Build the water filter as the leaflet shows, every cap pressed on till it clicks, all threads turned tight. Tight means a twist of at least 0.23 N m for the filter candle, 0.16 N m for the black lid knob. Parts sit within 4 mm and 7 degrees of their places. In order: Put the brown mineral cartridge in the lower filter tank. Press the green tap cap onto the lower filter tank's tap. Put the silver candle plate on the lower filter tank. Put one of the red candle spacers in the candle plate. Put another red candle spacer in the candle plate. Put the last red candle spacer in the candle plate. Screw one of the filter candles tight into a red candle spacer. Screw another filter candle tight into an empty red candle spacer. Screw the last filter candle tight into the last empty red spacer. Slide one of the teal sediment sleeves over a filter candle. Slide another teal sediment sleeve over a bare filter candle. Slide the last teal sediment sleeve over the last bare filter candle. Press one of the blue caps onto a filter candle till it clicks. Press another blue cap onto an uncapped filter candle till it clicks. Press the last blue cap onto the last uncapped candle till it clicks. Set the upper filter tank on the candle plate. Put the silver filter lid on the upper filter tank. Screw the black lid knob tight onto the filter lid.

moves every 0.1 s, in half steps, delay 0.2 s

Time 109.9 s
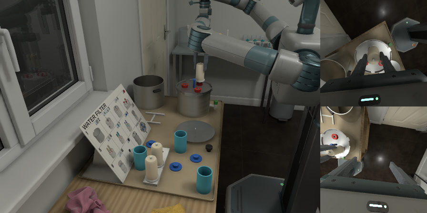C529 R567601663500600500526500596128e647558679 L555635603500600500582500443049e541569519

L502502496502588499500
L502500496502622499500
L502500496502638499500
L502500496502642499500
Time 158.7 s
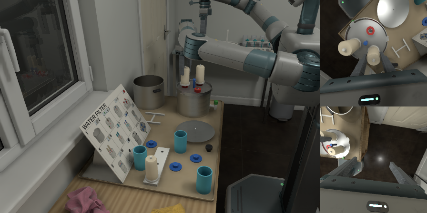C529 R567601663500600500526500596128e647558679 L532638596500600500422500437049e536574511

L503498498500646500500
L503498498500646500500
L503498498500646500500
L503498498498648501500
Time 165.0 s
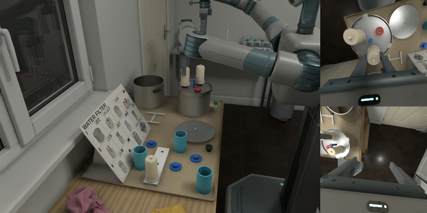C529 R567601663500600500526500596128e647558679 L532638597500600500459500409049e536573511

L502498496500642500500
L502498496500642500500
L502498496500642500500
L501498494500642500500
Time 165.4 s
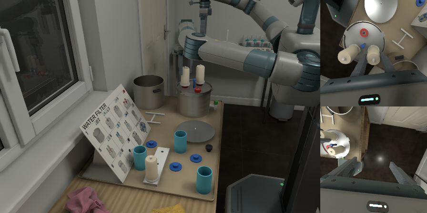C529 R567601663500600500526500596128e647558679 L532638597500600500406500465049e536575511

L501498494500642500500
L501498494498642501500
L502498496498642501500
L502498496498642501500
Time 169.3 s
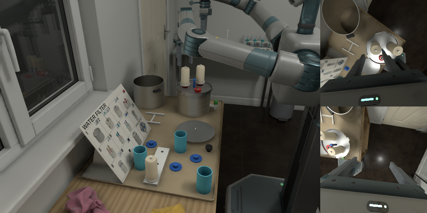C529 R567601663500600500526500596128e647558679 L531622591500600500590500544066e535570508

L460514365500452500500
L460526365499442498500
L460530365499434498500
L460532365499430498500
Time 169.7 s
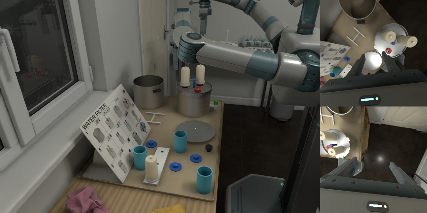C529 R567601663500600500526500596128e647558679 L524621571499600501579500562066e528570489

L460532365500428500500
L460532365500428500500
L460532365499426498500
L461534364499426498500
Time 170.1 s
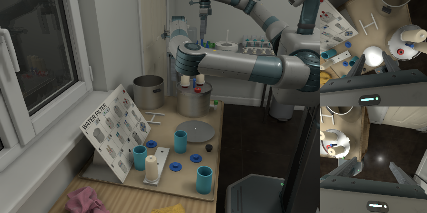C529 R567601663500600500526500596128e647558679 L517627549499600501548500588066e524573467

L460534365499426498500
L460532365500428500500e519518380
L460532365500428500500e524516386
L460532365500428500500e529516387
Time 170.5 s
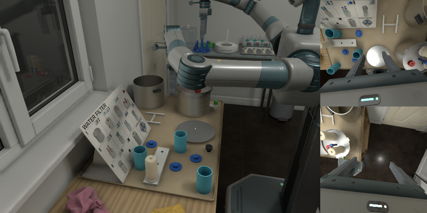C529 R567601663500600500526500596128e647558679 L510633527500600501507499600066e525577446

L460532365499428498500
L461532366499428498500
L461534366500426500500
L460534365500426500500
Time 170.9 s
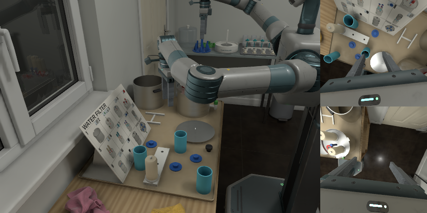C529 R567601663500600500526500596128e647558679 L503638504500600501466499594066e529580426

L460532365498426501500
L460532365498428501500
L461534366498432501500
L458532366500438500500e545510433
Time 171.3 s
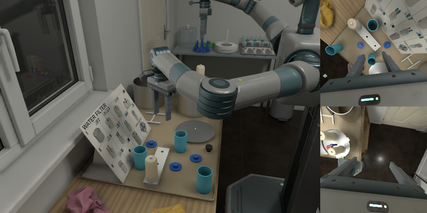C529 R567601663500600500526500596128e647558679 L496644482500600500430500572066e537584410

L460534369500448500500
L462536375500460500500
L467540387498472501500
L473546412498484501500
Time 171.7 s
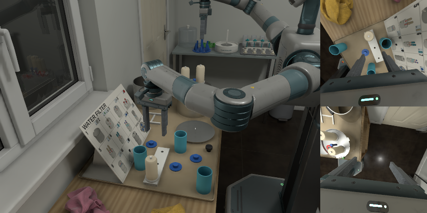C529 R567601663500600500526500596128e647559679 L489650461500600501410500544066e544586397

L483548438498492501500
L492542466
L498532484
L499516496
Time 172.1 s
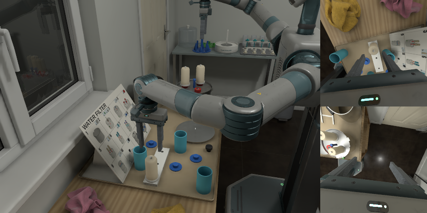C529 R567601663500600500526500596128e647559679 L484658446500600500406500534066e549590391

hold
hold
hold
hold
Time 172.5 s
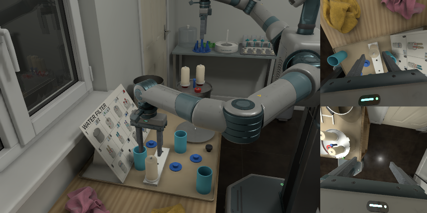C529 R567601663500600500526500596128e647559679 L484661445500600500406500534066e550591391

hold
L504498502
L502498503
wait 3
L503512500
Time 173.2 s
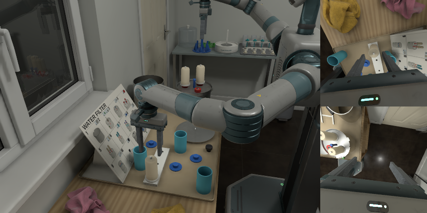C529 R567601663500600500526500596128e647559679 L484661446500600500406500534066e550591391

L503524500
L503540500
L500548500
L502554499
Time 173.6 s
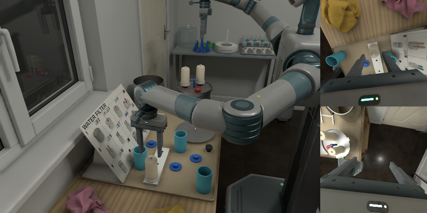C529 R567601663500600500526500596128e647559679 L484663446500600500406500534066e550592391

L502554499
L502546499
L502538499
L502526499
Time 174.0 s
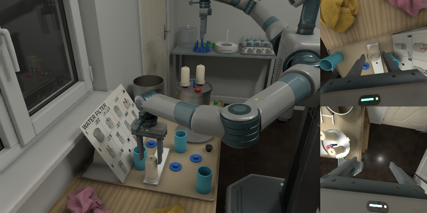C529 R567601663500600500526500596128e647559679 L484672446500600500406500534066e549595392

L503516500
L503508500
hold
hold
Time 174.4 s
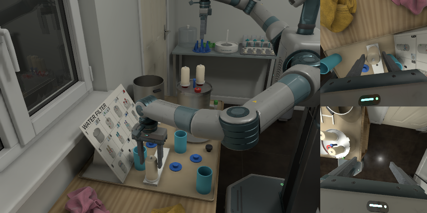C529 R567601663500600500526500596128e647559679 L484677446500600500406500534066e549598392

L502498499500500500475
hold
hold
hold
